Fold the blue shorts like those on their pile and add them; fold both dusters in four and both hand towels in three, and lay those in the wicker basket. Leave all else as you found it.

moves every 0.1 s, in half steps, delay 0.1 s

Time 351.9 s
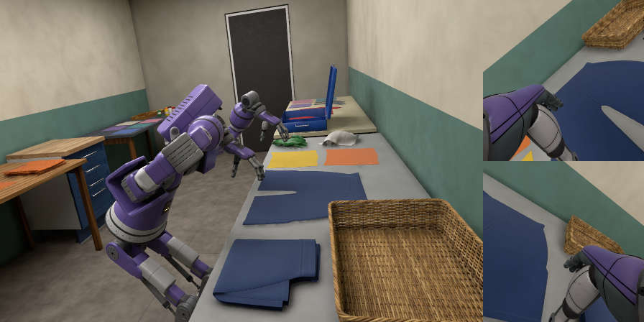C517 R496606553500600500591500459096t515488623i521606624m504606625r487607622e452562490 L529597649500600500409500541096t515512623i521394624m504394625r487393622e471604693

hold
B500500503
B502501509
B504502519
B505503529
B507504539
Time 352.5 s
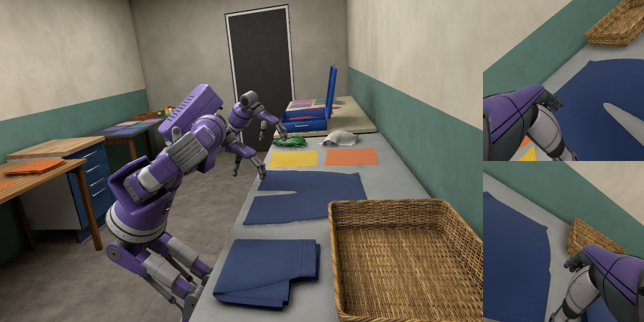C517 R498606557500600500593500463096t515488623i521606624m504606625r487607622e455562491 L527597654500600500407500537096t515512623i521394624m504394625r487393622e469604695

B508505547
B510505555
B511506563
B512507568
B512508574
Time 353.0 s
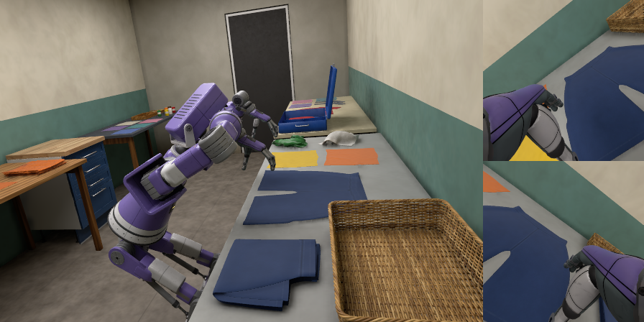C517 R508606577500600500598500481096t515488623i521606624m504606625r487607622e477562504 L518597679500600500402500519096t515512623i521394624m504394625r487393622e453604707

B513509579
B514509581
B515509583
B515509584
B514509584
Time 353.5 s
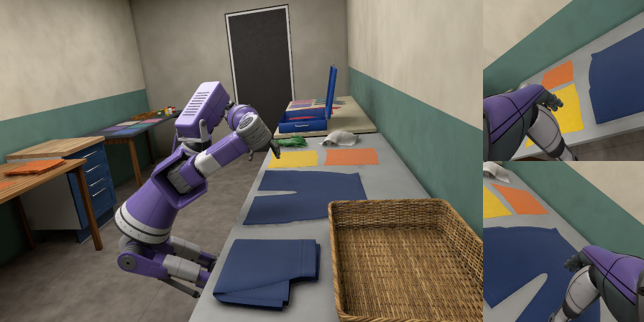C517 R514606612500600500599500510096t515488623i521606624m504606625r487607622e506562532 L495597712500600500401500490096t515512623i521394624m504394625r487393622e425604720

B513508582
B513508577
B513508575
B512507568
B511506562
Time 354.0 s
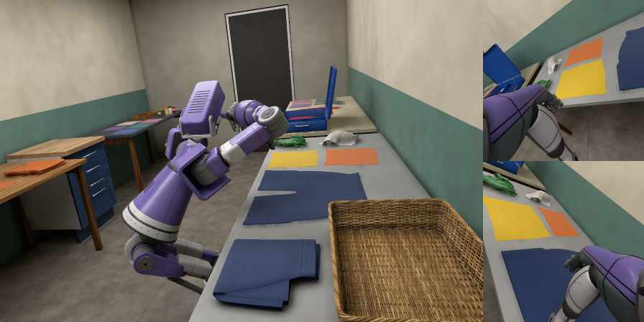C517 R510606649500600500591500541096t515488623i521606624m504606625r487607622e528562575 L460598738500600500409500459096t515512623i521394624m504394625r487393622e388604724

B509505554
B508505548
B507504540
B506503531
B504502519
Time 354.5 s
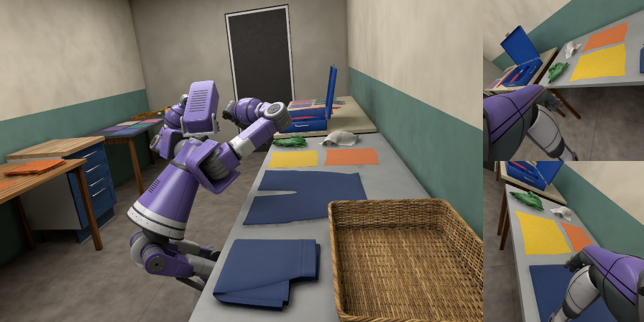C517 R503606667500600500584500555096t515488623i521606624m504606625r487607622e532562595 L440597747500600500416500445096t515512623i521394624m504394625r487393622e373604722

B502501510
hold
hold
hold
hold
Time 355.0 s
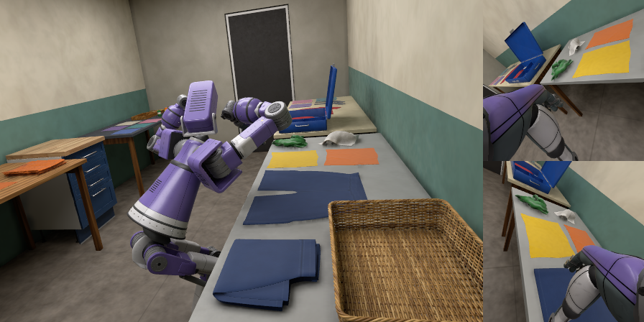C517 R502606670500600500582500557096t515488623i521606624m504606625r487607622e533562600 L437597748500600500418500443096t515512623i521394624m504394625r487393622e369604721

L501504503498500499500
L500508504
L501514507496500498500
L505518509495500496500e504520500
L508524510492500494500e510528502
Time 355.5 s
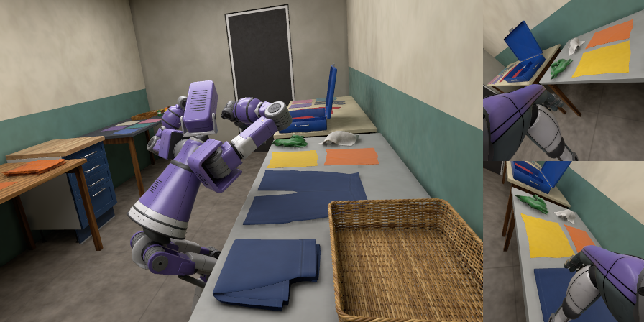C517 R502606670500600500582500557096t515488623i521606624m504606625r487607622e533562600 L437600749501600498418499443096t515512623i521394624m504394625r487393622e369605721

L513530510490502493500e512532503
L517536510490504493500e514532504
L525538512490506493500e520536505
L533540509490508493500e528540506
L547544504488510492500e535540510
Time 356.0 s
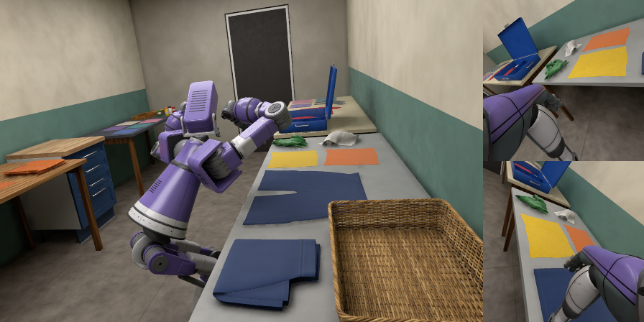C517 R502605670500600500582500557096t515488623i521606624m504606625r487607622e533562600 L442608751507599489416500446096t515512623i521394624m504394625r487393622e372613722

L557544500488512492500e542542510
L566540495491516491500e550538512
L578534487493518492500e557530515
L589532479494522493500e567528517
L596524473496524494500e571520517
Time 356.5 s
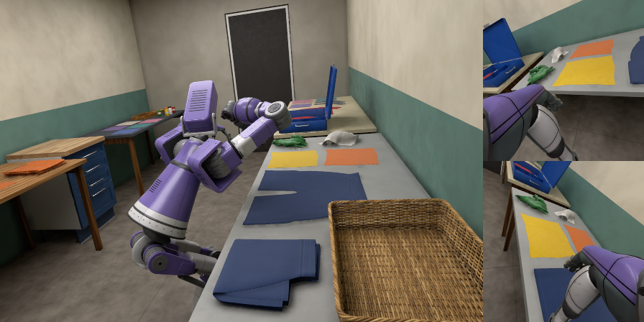C517 R502606670500600500582500557096t515488623i521606624m504606625r487607622e533562600 L460618750511597479409501458096t515512623i521394624m504394625r487393622e384623725

L601516467500526496500e578514516
L602508459503526497500e580502517
L600502455505526498500e577494515
L595496451510526498500e576486513
L589490450512526499500e570480510
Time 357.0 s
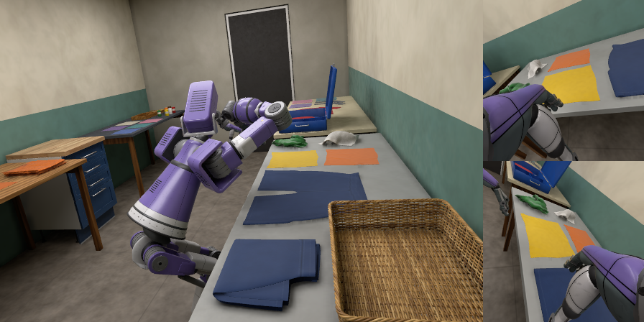C517 R502606670500600500582500557096t515488623i521606624m504606625r487607622e533562600 L486621740507597478402503482096t515512623i521394624m504394625r487393622e404625730

L581488449513524500500e567474508
L573486452514522502500e561470506
L564486457515520500500e556468503
L552486462515516500500e543468502
L542488466514514502500e537470501
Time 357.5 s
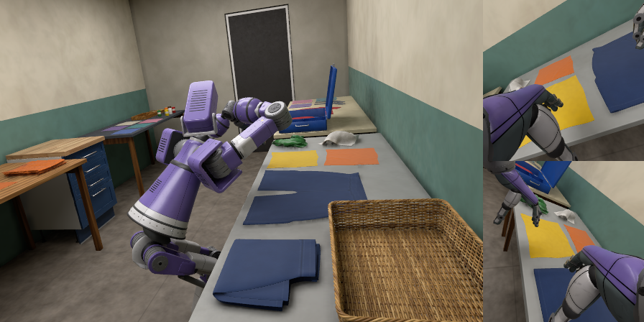C517 R502606670500600500582500557096t515488623i521606624m504606625r487607622e533562600 L506618728502599490400502503096t515512623i521394624m504394625r487393622e422617732

L535488472513512501500e533472500
L527492479511508501500e522480499
L518494484506506501500e516486499
L509496491e509492500
L503498497502502501500
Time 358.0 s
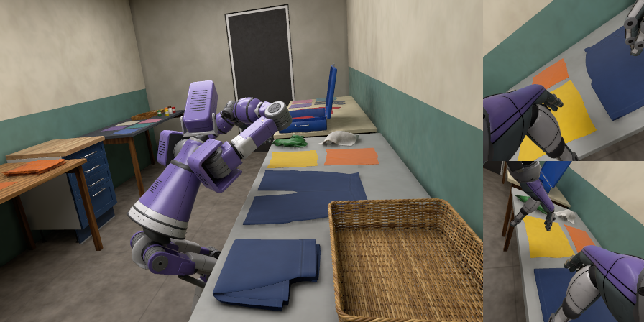C517 R502606670500600500582500557096t515488623i521606624m504606625r487607622e533562600 L513616722500600499401500511096t515512623i521394624m504394625r487393622e430611732

hold
hold
hold
R507500499500502500500
R517500497500504500500r500498500 L501500498r500502500
R532502493500508500500t500505501i500497501m500498500 L502500496t500495501i500503501m500502500
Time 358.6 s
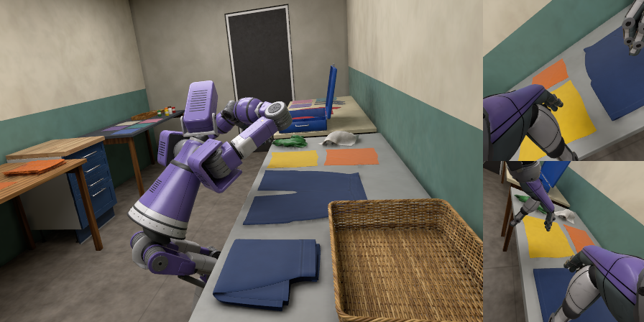C517 R503606669500600500583500556096t515488623i521606624m504606625r487607622e533562600 L513615722500600500401499512096t515512623i521394624m504394625r487393622e430610732

R545502488500512500500t500502501i500498501 L504502495500502500500t500498501i500502501r500502500
R563502483500518500500t500506501i500496501m500496500r500498500 L505504494t500494501i500504501m500504500r500502500
R575502481500520500500t500502501r500498500 L506504492498502499500t500498500r500503500
R583506481500522500500t500504501i500501500m500499500r500496500 L505506489499504497500t500496501i500499500m500501500r500504500
R583508481500522500500t500509501i500499500m500499500r500495500 L505508489t500491501i500501500m500502500r500505500
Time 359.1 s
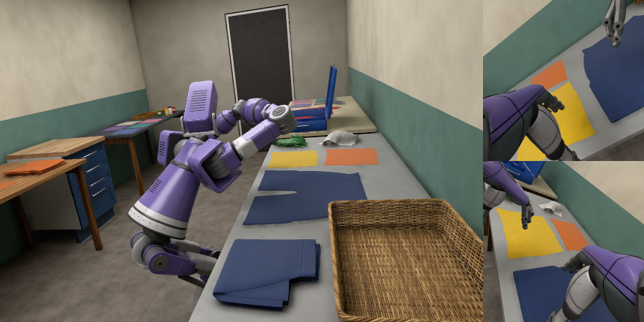C517 R518606666500600500590500544092t515493624i521598627m504602625r488603622e537565592 L514616721500600500401500513091t515506624i521402627m504398625r488397622e431611732

R584508479500524500500t500502500i500501499m500495500 L506508487500502500500t500498500i500499499m500505500
R586508480500524500500t500502499i500500499r500496500 L507510485500502500500t500498500i500500499r500504500
R583510481500522500500m500495500r500497500 L507510485500504500500m500505500
R581512482498522499500t500503499i500502498m500495500r500496500 L507510485t500498500i500498498m500505500r500504500
R583512481499524497500t500503500i500501499m500499500r500498500e505508480 L507510484500504500500t500499500i500498499m500501500r500501500
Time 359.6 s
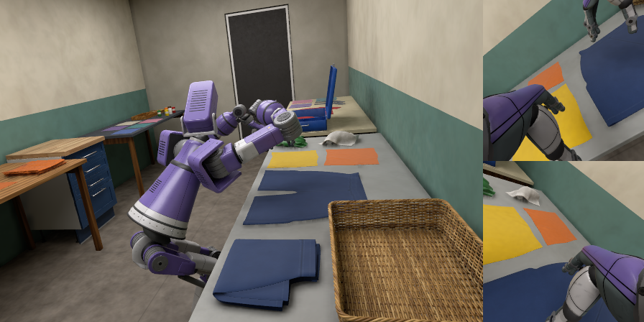C517 R540609661499600500597501524082t515498624i521595627m504597625r488597622e540570584 L516619717501600500401501516083t515502625i521405627m504403625r488403622e432612731

R583512481501524498500t500511501m500497500r500498500 L507512484t500490501i500498500m500502500r500501500
R581512482501522498500t500502500i500503499r500498500 L507514484500504500500t500500499i500497499m500502500r500502500
R581514482500522500500t500503500i500497499m500495500r500495500 L507514481t500498499i500504499m500505500r500505500
R581514482500522500500i500492499m500495500r500495500 L507514481500502500500t500500499i500509499m500505500r500505500
R583514483501522498500t500507500i500498500m500498500r500498500 L508514482500504500500t500495500i500501500m500502500r500503500
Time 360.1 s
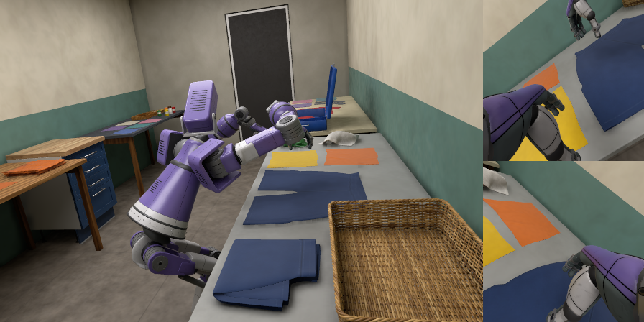C517 R562612656499600500600501503074t515504624i521594626m504592625r488592622e542573580 L518622712501600500402501519076t515498624i521405626m504408625r488408622e434614730

R584516484501522498500t500501500i501500500m500498500r500498500 L510514478t500482500i500505501m500506500r500503500
R587520483500522500500t500503500i500496500m500495500r500495500 L509514476500504500500t500495500i500504500m500505500r500505500
R587524483500522500500i500496500 L509516471500504500500t500499500i500509499m500505500r500505500
R592526483501522498500t500504500i500495500m500495500r500495500 L510518469500504500500t500497500i500500499r500504500
R592530481499520497500i500496500m500496500r500497500 L510520469500504500500t499500500i500499500m500502500
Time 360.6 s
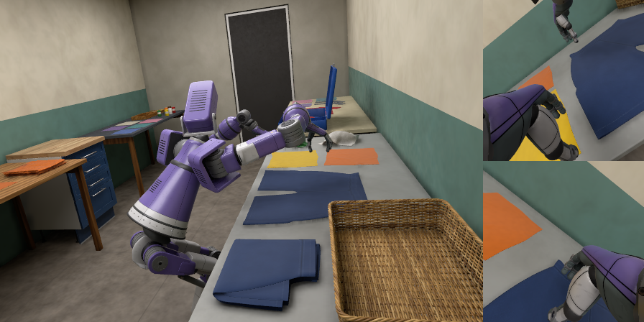C517 R585617652499600500599501483064t515508625i521589626m504586625r488586622e543577582 L520626706501600500402501522060t515489624i521414625m504415625r488414621e436617729

R590532482501520498500t500504500i500496500m500495500r500495500 L511522467500504500500t500497500i500504500m500505500r500505500
R582536485501520498500t500503500i500496500 L510522469500504500500i500505500
R577540485501522498500t500504500i500496500m500495500r500495500 L510524469498504499500t500497500m500505500r500505500
R568544487499522497500i500496500 L511528472498504499500i500505500r500503500
R558548489500520500500t500504500i500495500m500496500r500496500 L509532476500506500500t500496500m500504500r500504500
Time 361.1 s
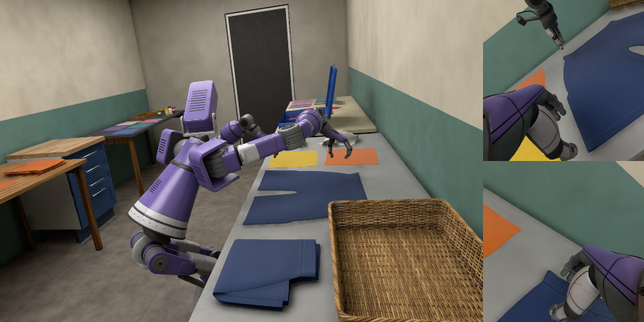C517 R608626647499600500594501465052t515514625i521582626m504579625r488579622e543583591 L523632698501600499403501526052t515485624i521417625m504421625r488420622e439620727

R545554494500516500500i500495500 L507536479i500505500
R533556495501510498500t500504500i500495500m500497500r500497500 L505538485t500497500i500505500m500503500r500503500
R521556498t500505499 L503538488t500494499
R514554498t500512498i500494499m500496499 L503536493t500499500i500502500
R507542499t500501500i500498500m500499500 L502528495t500498500i500502500m500501500r500501500
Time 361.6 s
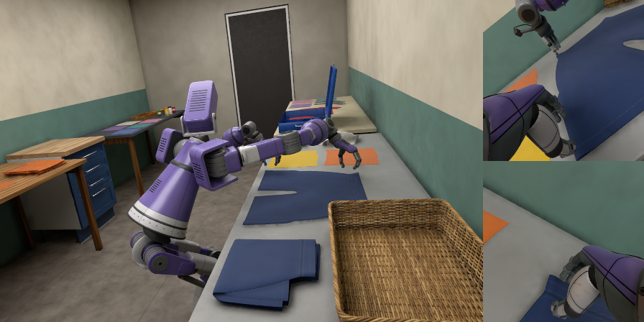C517 R617642645500600500590500456038t515522624i521575625m504574625r488575622e542593602 L525642693501600500404501528040t515479624i521425625m504425625r488424622e439626725

R504526500t500497501 L501518498t500501500i500501500
L501508498t500501500
R499504502
hold
hold
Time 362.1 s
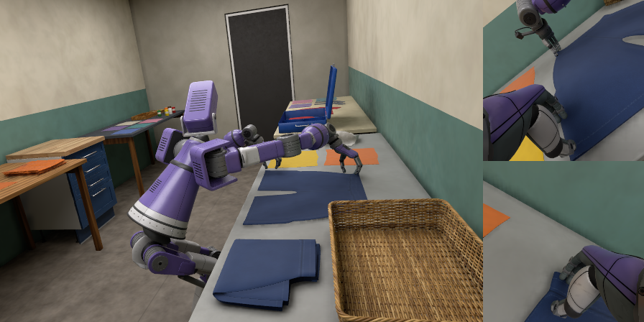C517 R618645646500600500590500456040t515519625i521574626m504574625r488575622e542595602 L525645693501600500404501528040t515481624i521426625m504426625r488425622e439627724

hold
R500502500 L499502502
R500504500 L500506500
R500508500 L500506500
R500508500 L500506500
R500506500 L500506500
R500506500 L500508500
